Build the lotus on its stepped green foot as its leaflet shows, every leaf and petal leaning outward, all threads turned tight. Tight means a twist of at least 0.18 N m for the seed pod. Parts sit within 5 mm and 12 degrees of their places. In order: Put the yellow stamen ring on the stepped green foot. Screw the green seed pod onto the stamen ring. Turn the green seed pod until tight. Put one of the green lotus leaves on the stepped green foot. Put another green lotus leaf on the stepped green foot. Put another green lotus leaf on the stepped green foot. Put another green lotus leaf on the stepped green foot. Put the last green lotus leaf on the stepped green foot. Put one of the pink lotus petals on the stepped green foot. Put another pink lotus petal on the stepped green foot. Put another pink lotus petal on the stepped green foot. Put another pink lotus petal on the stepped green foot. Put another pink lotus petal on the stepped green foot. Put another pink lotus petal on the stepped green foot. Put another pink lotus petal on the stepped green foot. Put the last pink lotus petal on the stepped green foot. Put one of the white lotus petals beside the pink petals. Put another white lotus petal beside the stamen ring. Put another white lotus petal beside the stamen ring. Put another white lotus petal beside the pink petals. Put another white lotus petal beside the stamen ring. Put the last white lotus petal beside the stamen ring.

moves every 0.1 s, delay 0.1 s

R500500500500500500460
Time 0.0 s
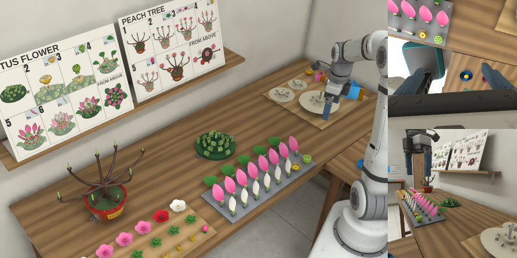C539 R623739570501600500552500586110e626636487

R497504498500496500460
R492511495500489500460
R485522490500480500460
R478531486500471500463
R473539482500464500500
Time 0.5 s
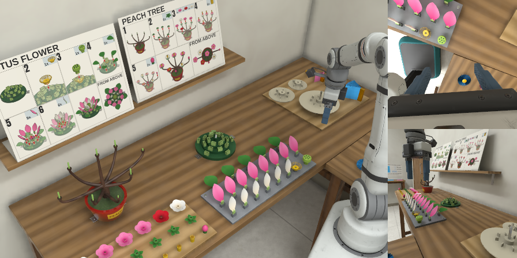C539 R619745567501600500535500594078e625636488

R470544480500459500500
R469547479500458500500
R469547479500458501500
R471545481500460501500
R475541483500464501500
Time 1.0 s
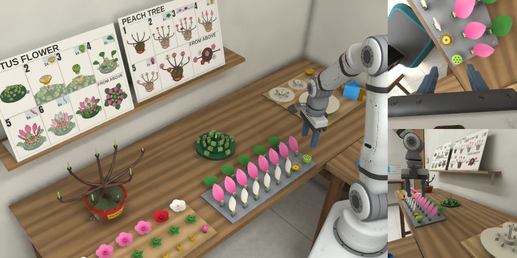C539 R604767557500600500466500594054e619639495

R481534487500473500500
R487527491500483500500
R494517496500491500500
R498508499
R500501500
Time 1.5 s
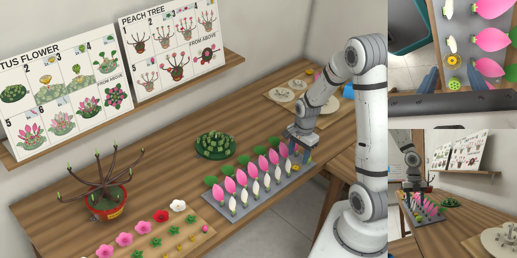C539 R597781553501600500435500576054e612644504

hold
hold
R500507500
R500514499
R499521499
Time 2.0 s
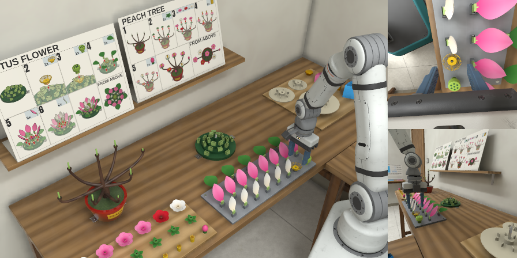C539 R597782552500600500435500576054e612644505

R499522499
R500521499
R500517499
R500510500
R500504500
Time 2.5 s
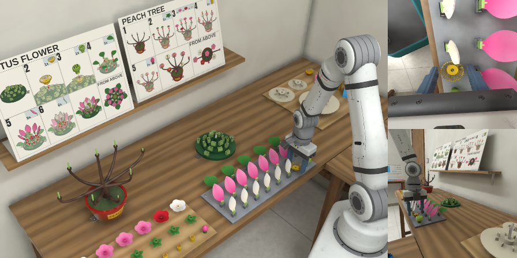C539 R597793552500600500435500576054e609649513

hold
hold
R500500500500500500497
hold
hold
R500500500500500500497
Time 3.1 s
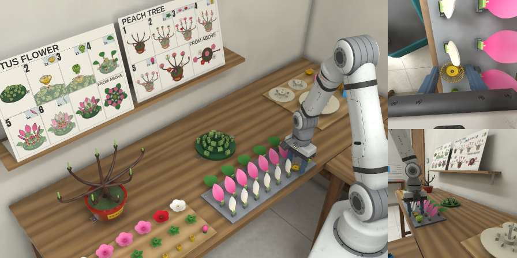C539 R597793552500600500435500576051e609650514

hold
R500499500500500500497
hold
R500500500500500500497
hold
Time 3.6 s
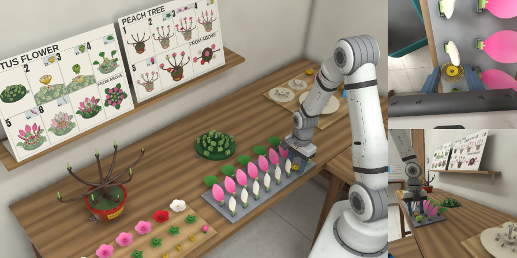C539 R597793552500600500435500576043e609650514

R500500500500500500497
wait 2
R500494500
R500484500
R497469501
R492455504
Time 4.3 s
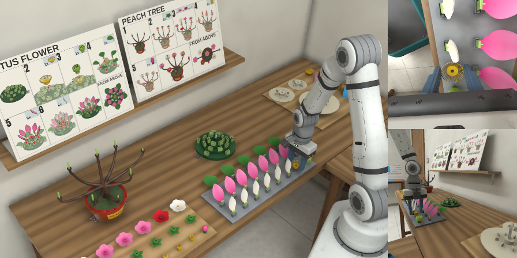C539 R597789552500600500435500576043e610649512

R480449510
R466452516
R454462522
R446474527
R442487529
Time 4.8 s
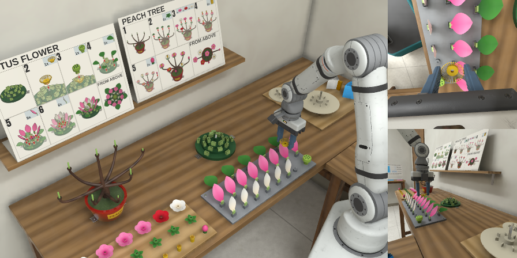C539 R582767559501600500435500576043e610642499

R439497530
R438503530
R439508530500500501500
R440513530
R441517530
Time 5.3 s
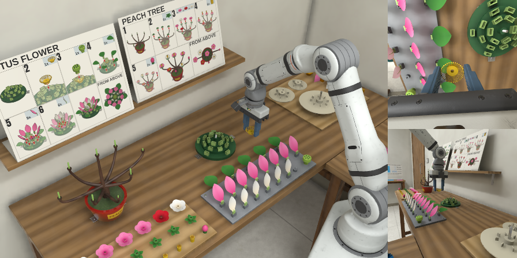C539 R552767574501600500435501576043e595652510

R443519528
R446521526
R455522522
R469521516
R484515509
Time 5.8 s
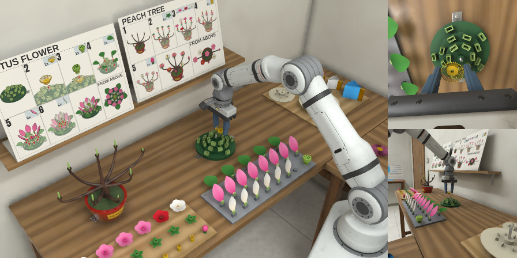C539 R526777586501600500435501576043e578671522

R494507504
hold
hold
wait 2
R500503501
R500506502
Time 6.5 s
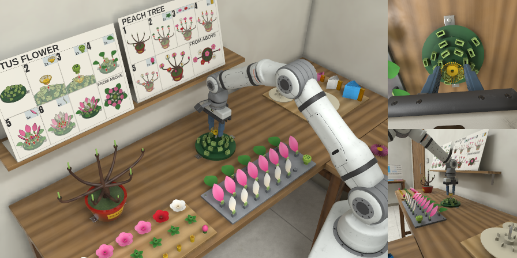C539 R523780588500600500435500576043e574676524

R500508501
R500507500
R500508500
R500509500
R500509500
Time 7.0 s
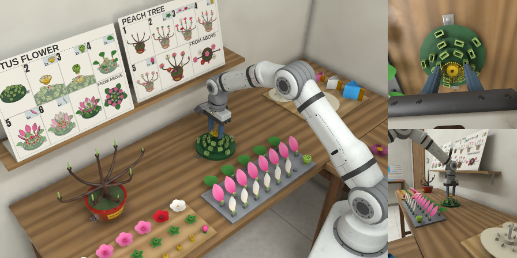C539 R523783588500600500435500576043e574678525

R500508500
hold
R500502500
hold
hold
R500502500500500500511
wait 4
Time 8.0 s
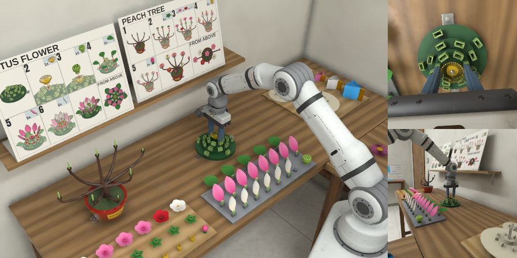C539 R523786589500600500435500576043e573679526

hold
hold
hold
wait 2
R501490499
R505481498
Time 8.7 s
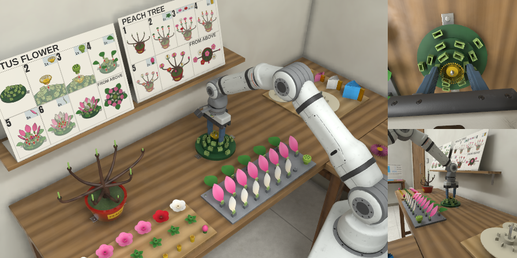C539 R523787589500600500435500576054e573680526

R517476495
R532480490
R548484486
R559487482
R564491480
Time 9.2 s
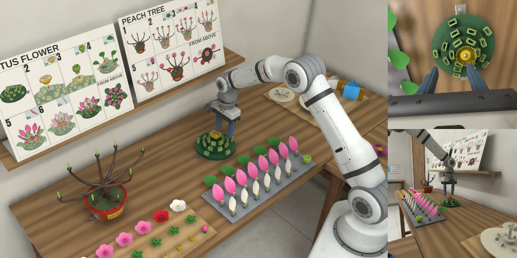C539 R534778585500600500435500576054e581668522

R565493480
R565495480
R565497481
R565499480
R565501480
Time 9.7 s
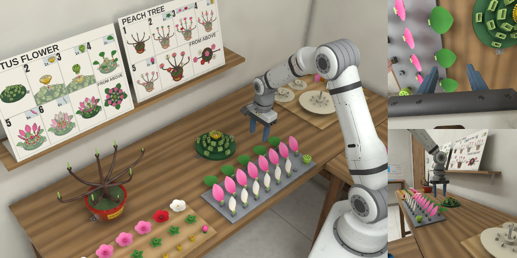C539 R566774575500600500435500576054e599653514

R565503480
R564506481
R561510482
R555515484
R539519488
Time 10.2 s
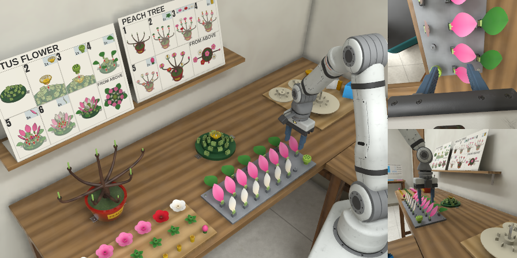C539 R595776566499600500435500576054e614646508

R522520494
R508514498
hold
hold
hold
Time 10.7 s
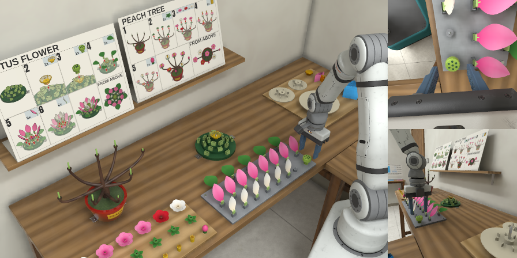C539 R609784562500600500435500576054e618647511

hold
hold
R500510500500500499497
R500520501
R500525501
R500522501500500500497
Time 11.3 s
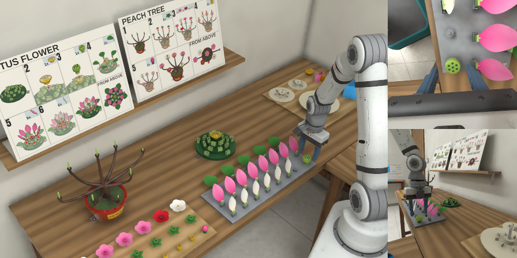C539 R609786562501600500435501576054e617649514

R501513499
R500505500500500500497
R500500500
R500500500500500500497
hold
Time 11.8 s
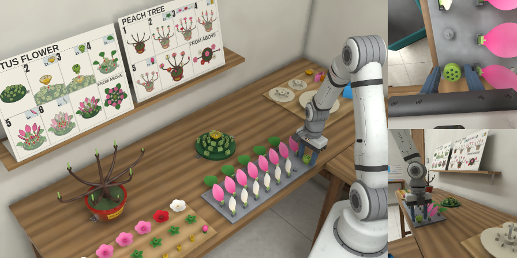C539 R609793562501600500435501576045e616652519

hold
hold
R500500500500500500497
hold
R500499500500500500497
hold
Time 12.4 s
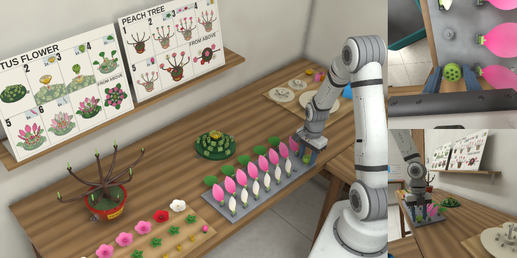C539 R609794562501600500435501576039e616652519

R500500500500500500497
hold
R500500500500500500497
hold
R500499500500500500497
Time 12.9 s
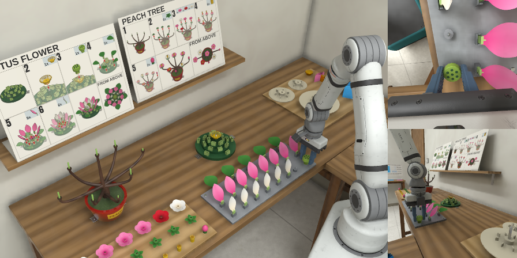C539 R609794563501600500435501576031e616652519

hold
R500494500
R499483500
R492470502500497500500
R479461506500491500500
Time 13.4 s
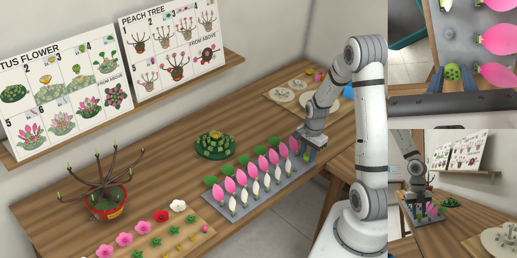C539 R609789563501600500435501576031e617651517

R464460511500484500500
R450465515500478501500
R441474518500474501500
R437482519500472501500
R435488520500471500500
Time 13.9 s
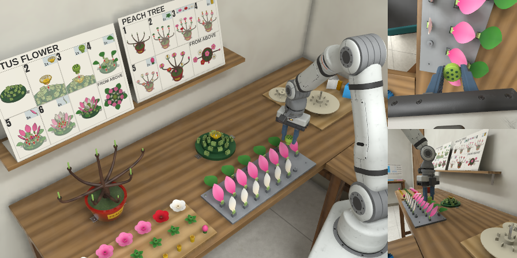C539 R587773569501600500414501551031e610646508

R435492520500470501500
R434495520500470501500
R434498520500471501500
R434501520500471501500
R434504520500471501500
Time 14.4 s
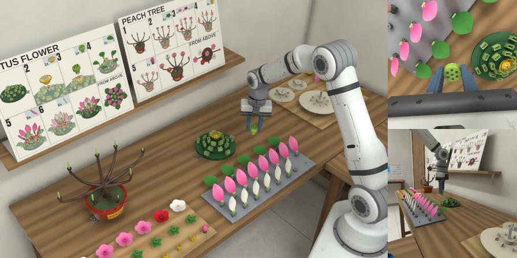C539 R558769578501600500400501507031e595654514

R436507520500472501500
R440510519500473501500
R451514515500478501500
R468517510501485501500
R484515506501493501500
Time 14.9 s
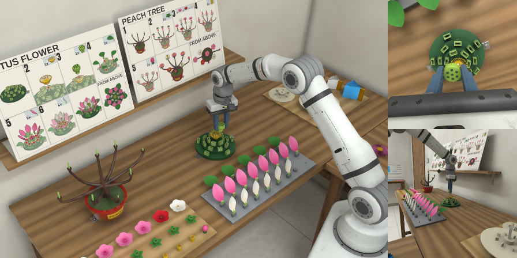C539 R527773587501600499408500461031e578671522

R494508503
R499502501500500500500
R501500500500500500500
hold
hold
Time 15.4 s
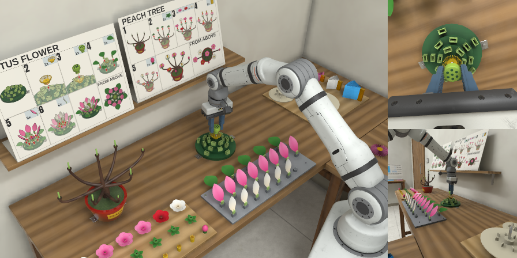C539 R523778589500600500411500455031e575675524

R500502500
R501505500
R501507500
R501507500
R500506499
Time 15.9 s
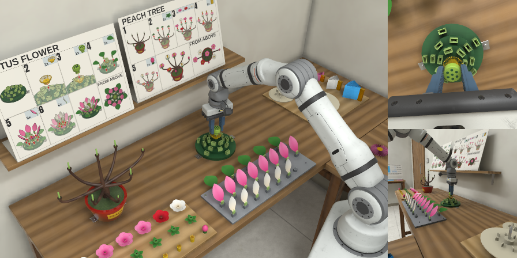C539 R523780589500600500411500455031e575676525

R500505499
hold
hold
R500501500500523500493
R500501500500546500500
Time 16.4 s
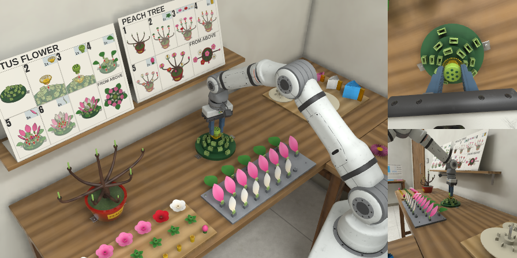C539 R523781589500600500410500456031e575677525

R500502500499560500500
R500502500499562500500
R500502500499562500500
R500502500500562500500
R500502500500562500500
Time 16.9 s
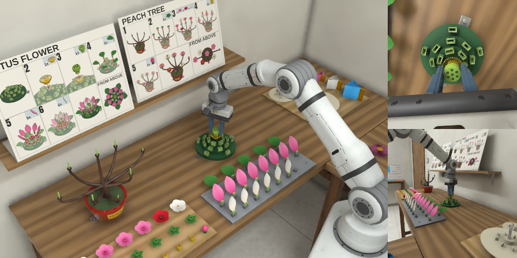C539 R523781589500600500415500553030e575677525

R501502500499562500500
R501502500499562500500
R501502500499562499500
R501502500499561499500
R501502499499561499500
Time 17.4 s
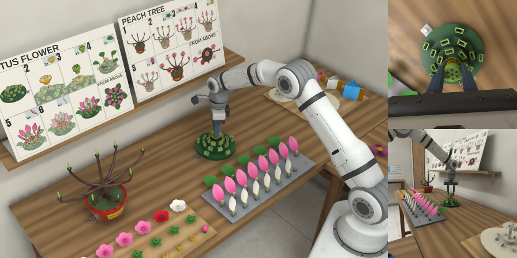C539 R523781589500600501493499600030e575677525

R501502499499562500500
R500502499499562500500
R500502499499562500500
R500502499499562500500
R500502499499562500500
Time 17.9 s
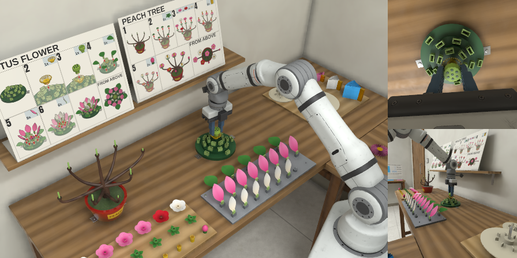C539 R523781589500600501588499547030e574677525

R500502499499562501500
R500502499499562501500
R500502499499562501500
R500502499499562501500
R500502499500562500500
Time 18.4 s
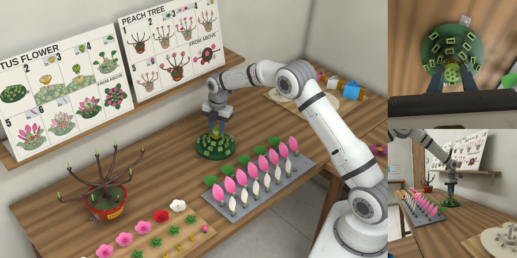C539 R523781589500600500585500447030e574677525

R500502499500562500500
R500502500500562500500
R500502500500562500500
R500502500500561500500
R500502500500561500500
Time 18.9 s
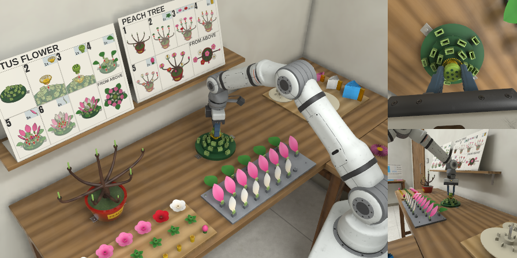C539 R523781589500600500496500400030e574677525

R500502500500558500500
R500502500500539500500
R500502500500517500500
hold
hold
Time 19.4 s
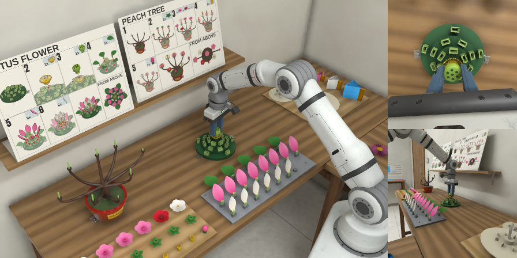C539 R523781589500600500436500423030e574677525

R500502500500500500510
R500502500500500500507
hold
hold
R501499499500497500500
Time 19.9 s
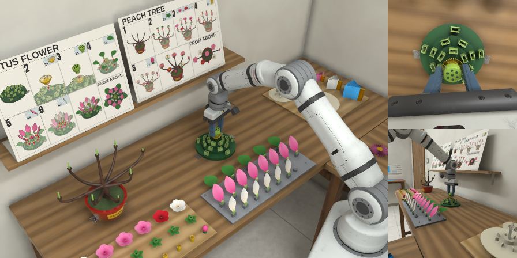C539 R523782589500600500436500423037e574677525

R500500500500477500500
R500500500500455500500
R500500500500442500500
R500499500500439500500
R500499500500439501500
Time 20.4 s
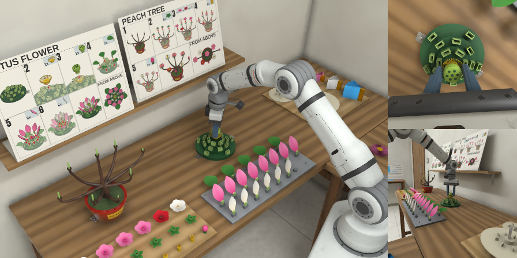C539 R523782589500600500491500400037e574677525

R500500500500439501500
R501500500500439500500
R501500500500438500500
R500500500500438500500
R500500500500439500500
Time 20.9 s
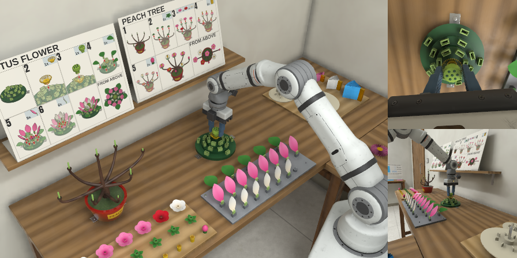C539 R523782589500600500582500443037e574677525

R500499499501439500500
R500499499500439501500
R500500500500439501500
R500500501500439500500
R500500500501438500500
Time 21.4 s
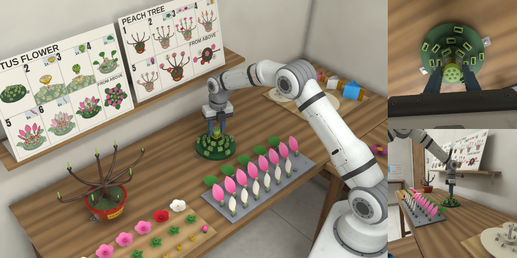C539 R523782589500600500590501543037e575677525

R500499499500438500500
R501500500500439500500
R500500500500439500500
R500500500501439500500
R500499500501439500500
